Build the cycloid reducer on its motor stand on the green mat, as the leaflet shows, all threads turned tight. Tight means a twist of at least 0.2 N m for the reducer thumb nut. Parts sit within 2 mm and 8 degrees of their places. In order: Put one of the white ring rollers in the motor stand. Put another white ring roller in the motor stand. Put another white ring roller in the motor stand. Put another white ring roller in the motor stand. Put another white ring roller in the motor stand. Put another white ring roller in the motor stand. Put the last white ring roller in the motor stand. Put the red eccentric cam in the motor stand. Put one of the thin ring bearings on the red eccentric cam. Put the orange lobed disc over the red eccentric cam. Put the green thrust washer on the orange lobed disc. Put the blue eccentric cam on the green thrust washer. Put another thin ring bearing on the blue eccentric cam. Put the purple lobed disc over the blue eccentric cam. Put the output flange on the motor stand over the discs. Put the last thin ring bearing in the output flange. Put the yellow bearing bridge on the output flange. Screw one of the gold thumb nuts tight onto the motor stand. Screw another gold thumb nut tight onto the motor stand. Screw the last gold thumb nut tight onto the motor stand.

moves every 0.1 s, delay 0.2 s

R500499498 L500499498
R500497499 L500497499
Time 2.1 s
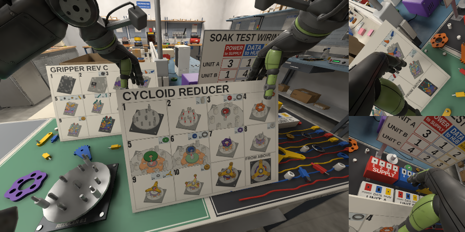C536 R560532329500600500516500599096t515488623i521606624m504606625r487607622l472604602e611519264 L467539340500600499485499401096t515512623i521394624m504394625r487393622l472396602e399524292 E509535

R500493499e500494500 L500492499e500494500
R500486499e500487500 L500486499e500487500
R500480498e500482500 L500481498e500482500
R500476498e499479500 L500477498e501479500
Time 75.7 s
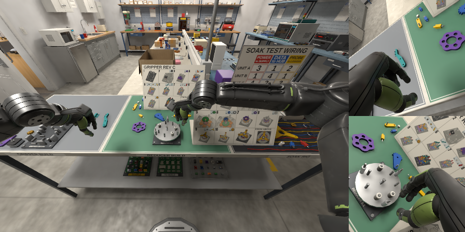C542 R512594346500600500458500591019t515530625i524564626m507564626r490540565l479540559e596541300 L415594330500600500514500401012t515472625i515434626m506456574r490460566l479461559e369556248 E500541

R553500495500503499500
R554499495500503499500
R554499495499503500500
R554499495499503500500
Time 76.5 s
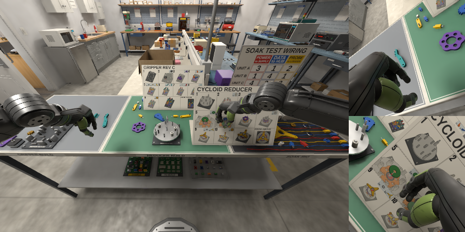C542 R558594343500600500465500594019t515530625i524564626m507564626r490540566l479539560e626548270 L415595330500600500514500401012t515472625i515434626m506456574r490460566l479461559e368556247 E500541

R553499495500502500500
R554499495500503500500
R553499496500503500500
R553499495499503499500
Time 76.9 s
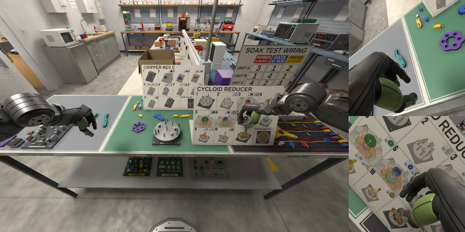C542 R582594341500600500469500595019t515530625i524564626m507564626r490540566l479539560e632551255 L415595330500600500514500401012t515472625i515434626m506456574r490460566l479461559e368556248 E500541

R552499495500503499500
R552499495500503500500
R553499495500503500500
R553499495
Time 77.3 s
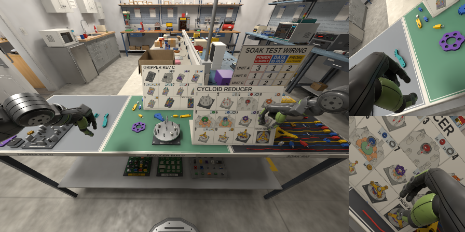C542 R605594340500600500474500596019t515530625i524564626m507564626r490540566l479539560e634554245 L414594330500600500514500401012t515472625i515434626m506456574r490460566l479461559e368556248 E500541

R552499495500502499500
R550501495500503499500
R541516496500503500500
R529532497
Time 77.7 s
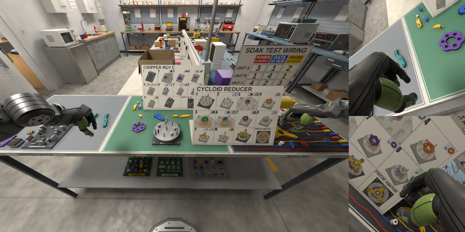C542 R629594338500600500477500597019t515530625i524564626m507564626r490540566l479539560e635555241 L414594330500600500514500401012t515472625i515434626m506456574r490460566l479461559e368556248 E500541

R515541498
R504541499
R499533499
R498522499
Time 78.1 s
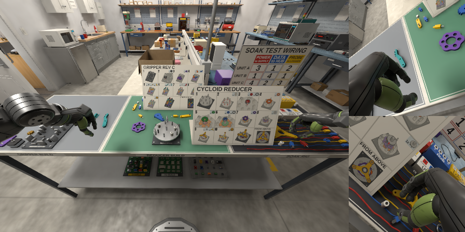C542 R642606337499600500480500598019t515530625i524564626m507564626r490540566l479539560e635556241 L414594330500600500514500401012t515472625i515434626m506456574r490460566l479461560e368556248 E500541

R499511499
hold
hold
hold
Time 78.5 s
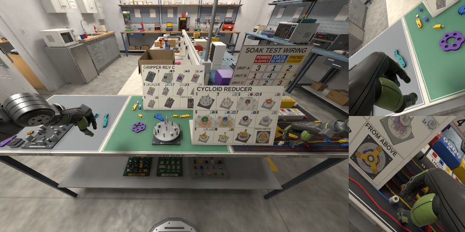C542 R642617337500600500480500598019t515530625i524564626m507564626r490540566l479539560e635557241 L414594330500600500514500401012t515472625i515434626m506456574r490460566l479461560e368556248 E500541

hold
R499498499
R498498499
R498498499
hold
R499498500
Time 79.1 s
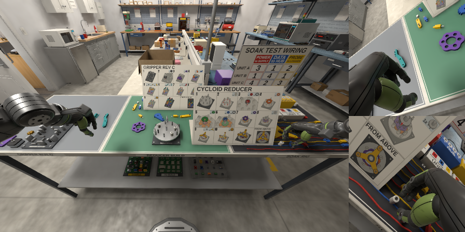C542 R642617337500600500480500598019t515530625i524564626m507564626r490540566l479539560e635557241 L414594330500600500514500401012t515472625i515434626m506456574r490460566l479461559e368556248 E500541

hold
R499499499500501500500t500496500i500504500m499505500
R499499500500504500500
R498500500500508500500
R497500501500512499500m500501500
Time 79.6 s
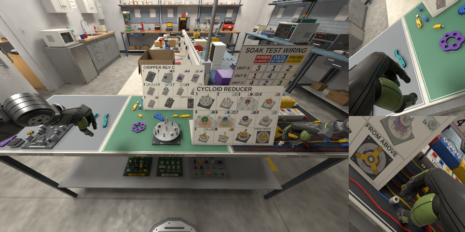C542 R642617337500600500480500598020t515529625i524564626m507564626r490540566l479539560e635557241 L414594330500600500514500401012t515472625i515434626m506456574r490460566l479461560e368556248 E500541

R497500501500515499500
R497500502500516500500
R497501502500517500500
R496501502501517500500
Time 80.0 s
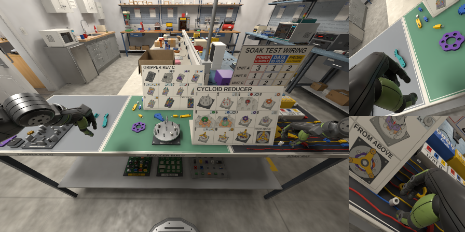C542 R641618338500600500497500600027t515526625i524568626m506568626r490540566l479539560e635557240 L414594330500600500514500401012t515472625i515434626m506456574r490460566l479461559e368556248 E500541

R496500502501516500500
R497500501500515500500
R497502501500514500500
R498508501500510500500
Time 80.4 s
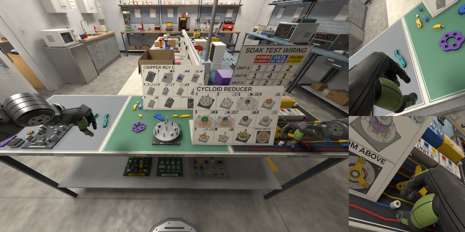C542 R640618339500600500522500598027t515526625i524568626m506568626r490540566l479539560e635557240 L414594330500600500514500401012t515472625i515434626m506456574r490460566l479461559e368556248 E500541

R499515500500505500500
R499515499
R499512499
R499506499
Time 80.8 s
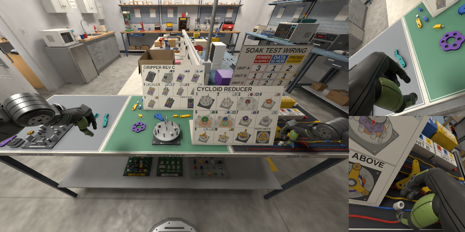C542 R639622340500600500537500593027t515526625i524568626m506568626r490540566l479539560e635558242 L414594330500600500514500401012t515472625i515434626m506456574r490460566l479461559e368556248 E500541

hold
hold
Rt500506500i500494500m500494500
hold
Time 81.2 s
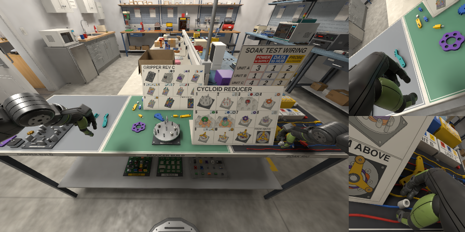C542 R639626340500600500537500593027t515526625i524568626m506568626r490540566l479539560e634558243 L414594330500600500514500401012t515472625i515434626m506456574r490460566l479461560e368556248 E500541

Rt500506500i499494500m500494500
Rt500505500i499493500m500494500
Rt500505500i500494500m500494500
Rt500505500i500494500m500494500
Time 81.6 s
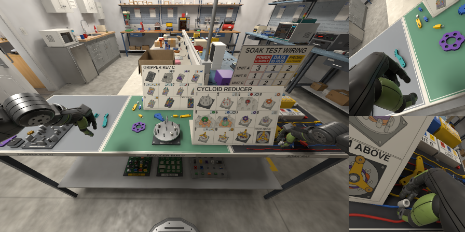C542 R639626340500600500537500593015t515532625i524562626m506562626r490540566l479539560e635558243 L414594330500600500514500401012t515472625i515434626m506456574r490460566l479461560e368556248 E500541

Rt500502499i500498499m500499499
R500499499t500506498i499497499m500497498r500500499l500500499
Rt501511496i499496498m500496497r500500497l501500497
Rt501510497
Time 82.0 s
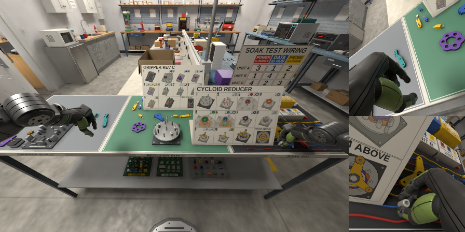C542 R639626340500600500537500593010t515533625i524557626m506559626r490540566l479539560e635558243 L414594330500600500514500401012t515472625i515434626m506456574r490460566l479461560e368556248 E500541

Ri499495498m500495498r500500497
Rr500500497l501501497
hold
Rr500500497
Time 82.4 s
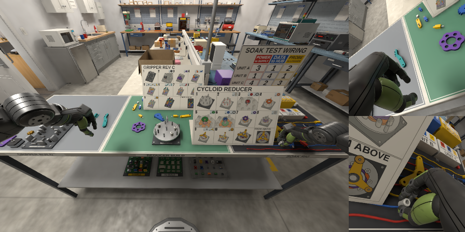C542 R639626340500600500537500593007t516535624i524557625m506558625r490540563l479539557e635558243 L414594330500600500514500401012t515472625i515434626m506456574r490460566l479461560e368556248 E500541

Rr500500497l500500498
R499497499
R499488500t500509497r500501497l500500498
R499478499500499500500
R495470494500495500500
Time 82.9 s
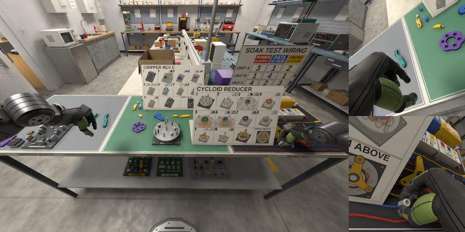C542 R639626340500600500537500593007t516535624i524557625m506558625r490540559l479540553e635558243 L414594330500600500514500401012t515472625i515434626m506456574r490460566l479461559e368556248 E500541

R489466488500490500500r499501499l500501499
R484470484500485500500
R482475481500482500500
R480479480500482500500i499496499r500501499l500501499
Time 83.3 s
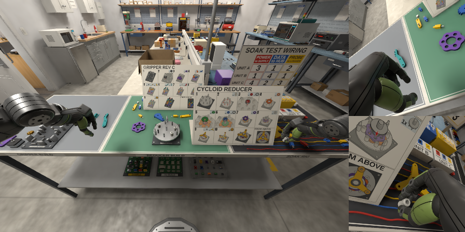C542 R637614338500600500529500596007t516535624i524557625m506558625r490541557l479540552e635557238 L414595330500600500514500401012t515472625i515434626m506456574r490460566l479461559e368556248 E500541

R477480482500482500500
R467483487499482500500
R457487492499482501500
R450490497500484501500
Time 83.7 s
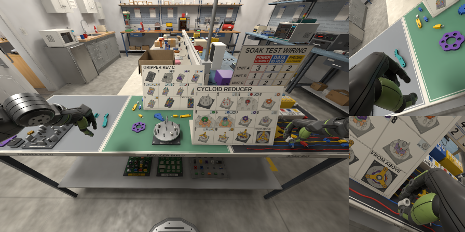C542 R628605330501600501503499600007t516535624i524557626m506558625r490542556l478541551e635557230 L414594330500600500514500401012t515472625i515434626m506456574r490460566l479461559e368556248 E500541

R446494501500487500500
R446496503499488500500
R446496504499488501500
R446496504500488501500
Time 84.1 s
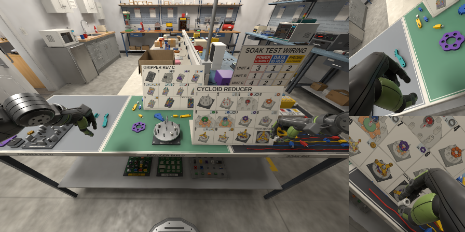C542 R607601328501600501479499598007t516535624i524557626m506558625r490542556l478542551e635556232 L414594330500600500514500401012t515472625i515434626m506456574r490460566l479461560e368556248 E500541

R445495504500488501500
R446495503500489500500e495494533 Le500501500
R446496503500489500500e492491535
R447496504500488501500
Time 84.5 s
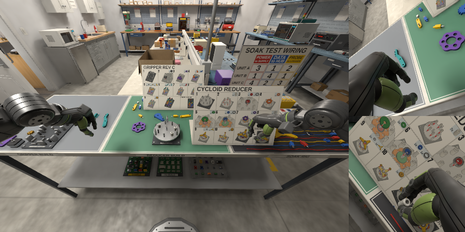C542 R583599330500600500461500592007t516535624i524557626m506558625r490542556l478542551e634556244 L414594330500600500514500401012t515472625i515434626m506456574r490460566l479461559e368556248 E500541

R446496503500488501500
R446495503501488501500
R446495503501488500500e480491542
R447496504500489500500t499508498r500501500
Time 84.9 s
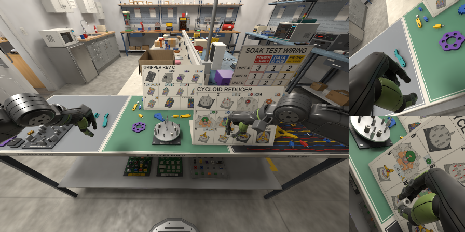C542 R560598331500600500445501584007t516535624i524557626m506558625r490542556l478542551e630553261 L415595330500600500514500401012t515472625i515434626m506456574r490460566l479461559e368557248 E500541

R447496506500488501500
R449499512500488501500
R451501519500488501500
R455503526500489501500
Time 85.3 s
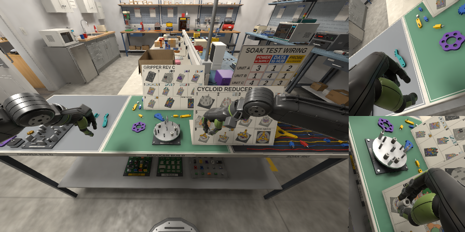C542 R536596334500600500431500573008t515535624i524557626m506558625r490543556l478542551e620550280 L415595330500600500514500401012t515472625i515434626m506456574r490460566l479461559e369557248 E500541

R458505531501489500500e459502535
R460506533501489500500e458504531
R461506533501489501500e457507527
R461506533501489501500
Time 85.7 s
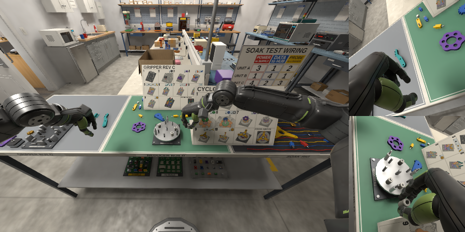C542 R515598345501600500419501559008t515535624i524557626m506558625r490543556l478542551e603550297 L415595330500600500514500401012t515472625i515434626m506456574r490460566l479461560e369557248 E500541

R461506534501490501500
R465508531501491500500
R470512527501491500500
R482515517501494501500
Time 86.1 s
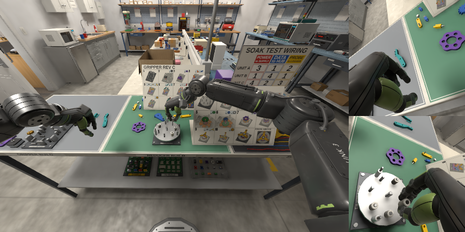C542 R497601360500600500411500545008t515535624i524557626m506558625r490543556l478542551e582554308 L415595330500600500514500401012t515472625i515434626m506456574r490460566l479461559e369557247 E500541

R494517507
R501510501
hold
R502499499
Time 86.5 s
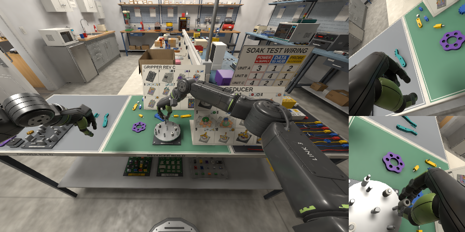C542 R488607368500600500407500537008t515535624i524557626m506558625r490543556l478542551e568560311 L415595330500600500514500401012t515472625i515434626m506456574r490460566l479461560e369557247 E500541

hold
hold
hold
R502500499
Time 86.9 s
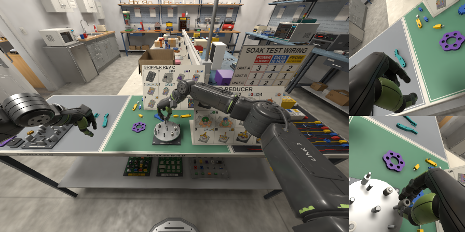C542 R488608368500600500407500537008t515535624i524557626m506558625r490543556l478542551e568561311 L415595330500600500514500401012t515472625i515434626m506456574r490460566l479461560e369557247 E500541

R503500498
hold
hold
hold
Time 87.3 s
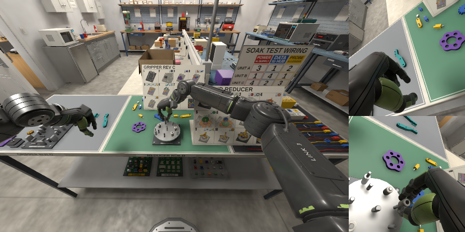C542 R488609368500600500407500537008t515535624i524557626m506558625r490543556l478542551e568561311 L415595330500600500514500401012t515472625i515434626m506456574r490460566l479461560e369557247 E500541

R501500499
R501501499
R500502499
R500501500
R500501500
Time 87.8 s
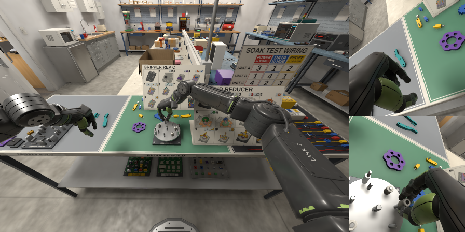C542 R489609368500600500407500537008t515535624i524557626m506558625r490543556l478542551e569561311 L415595330500600500514500401012t515472625i515434626m506456574r490460566l479461559e369557247 E500541

R501501500
R501501500
R501501500
R501502499
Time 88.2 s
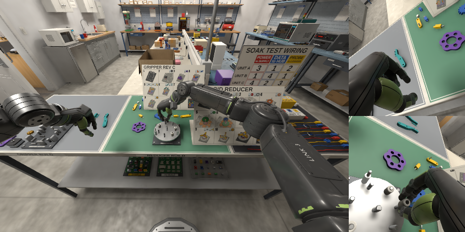C542 R488610368500600500407500537008t515535624i524557626m506558625r490543556l478542551e568562311 L415595330500600500514500401012t515472625i515434626m506456574r490460566l479461560e369557247 E500541

R501503498
R502504498
R502504499
R501502499
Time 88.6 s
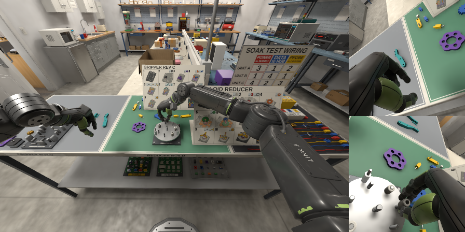C542 R488612368500600500407500537008t515535624i524557626m506558625r490543556l478542551e568563311 L415595330500600500514500401012t515472625i515434626m506456574r490460566l479461559e369557247 E500541

hold
hold
R501503499t501509497
R501507499e498501500
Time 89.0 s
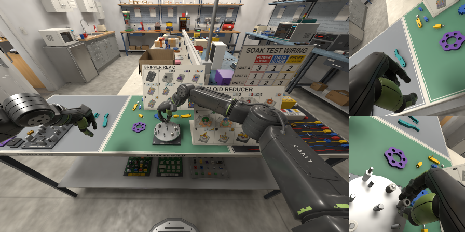C542 R488613368500600500407500537008t515535624i524557626m506558625r490543556l478542551e568563311 L415595330500600500514500401012t515472625i515434626m506456574r490460566l479461559e369557247 E500541

R501508498
R501506498
hold
hold
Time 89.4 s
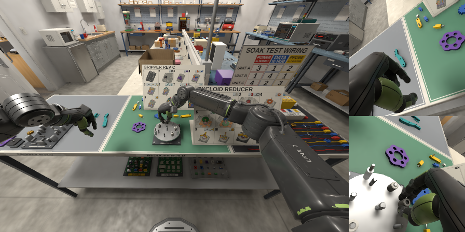C542 R488616368500600500407500537007t516535624i524557626m506558625r490543556l478542551e568564311 L415595330500600500514500401012t515472625i515434626m506456574r490460566l479461559e369557247 E500541

hold
Rt500506499i499497499m500496499
Rt500502500i500499500m500499500
Rt500499500i500501500m500501500
R501500499t500497500i500503500m500503500
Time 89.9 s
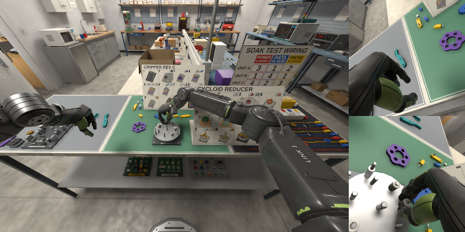C542 R488617368500600500407500537008t515535624i524557626m506558626r490543556l478542551e568564311 L415595330500600500514500401012t515472625i515434626m506456574r490460566l479461559e369557247 E500541

Rt500496500i500505500m500505500
Rt500496500
R501498499500500500500t500499500i500505500r500499501l500499501
Ri500503500r500500503l501497503
